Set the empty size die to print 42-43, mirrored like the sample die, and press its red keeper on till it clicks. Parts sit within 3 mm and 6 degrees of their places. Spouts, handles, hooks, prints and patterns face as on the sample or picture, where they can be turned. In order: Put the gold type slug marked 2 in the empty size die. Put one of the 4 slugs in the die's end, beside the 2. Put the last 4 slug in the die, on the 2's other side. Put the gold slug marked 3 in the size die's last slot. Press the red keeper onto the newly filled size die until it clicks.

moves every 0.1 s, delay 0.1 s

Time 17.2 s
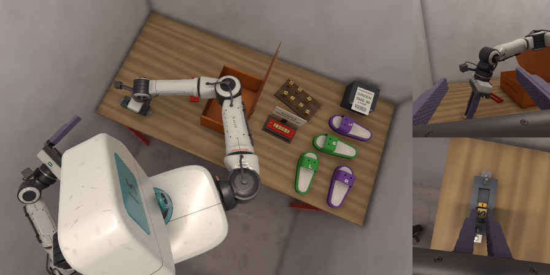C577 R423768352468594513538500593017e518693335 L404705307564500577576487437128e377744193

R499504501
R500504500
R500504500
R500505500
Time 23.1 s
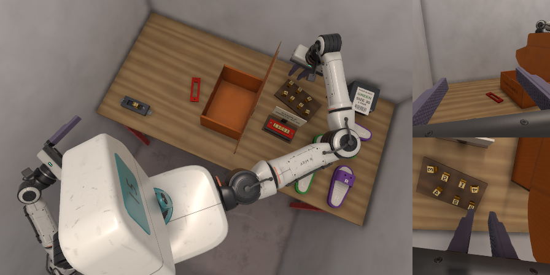C577 R591739372497599511410493543027e597680290 L404705307564500577576487437128e376744193

R502548495493494498500
R501535497496496499500e496500510
R500521499e498499505
R501508499e500500501
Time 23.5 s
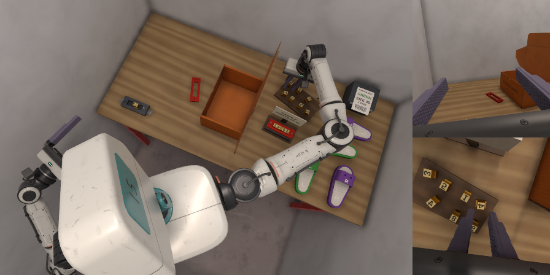C577 R592761370500600500406500534027e595681295 L404705307564500577576487437128e377744193

R500502499500500500500
hold
hold
R500505501500500500496
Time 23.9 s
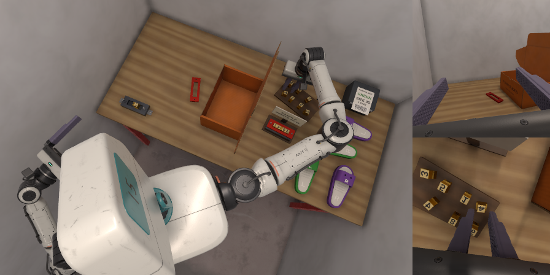C577 R592763370500600500406500534027e594681296 L404705307564500577576486437128e377744193

R500511501
R500516500500499500500
R500518500
R500516500
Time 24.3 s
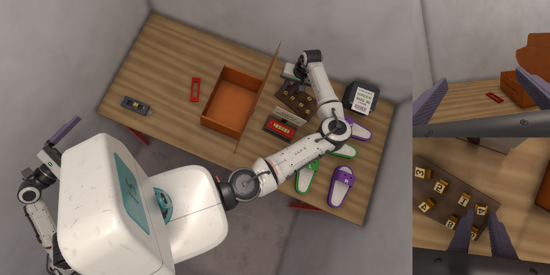C577 R592768370500600500406500533023e594681297 L404705307564500577576487437128e377744193

R500511500
R500507500
hold
R500501500
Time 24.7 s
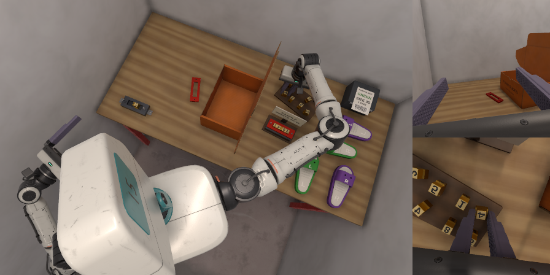C577 R592773370500600500406500533023e593682298 L404705307564500577576487437128e377744193

R500501500500500500477
hold
R500500500
hold
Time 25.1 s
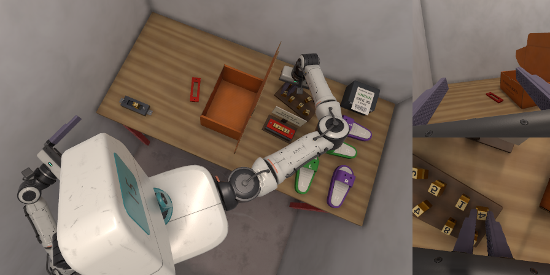C577 R592773370500600500406500533017e593682298 L404705307564500577576487437128e377744193

hold
hold
R500491500
R500481500
R500472501500501500500
